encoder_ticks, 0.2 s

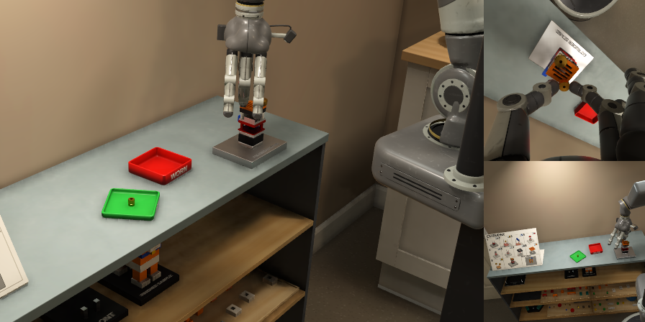R joints -5 13 28 112 -23 67 -120, 457 241 139, -3 3 -100, -72 70 4, 15, tips 0 -21 175, 30 103 173, 0 18 177, -30 103 173. Torso joints 663. Camera -645 1317 757, 64 -63 -45, -68 -73 6
1997,2195,2370,3322,1792,2809,687,15,0,-21,175,30,103,173,0,18,177,-30,103,173,663

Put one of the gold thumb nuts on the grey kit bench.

1997,2194,2370,3320,1791,2812,685,1,0,-15,174,30,98,175,0,8,174,-30,99,175,663
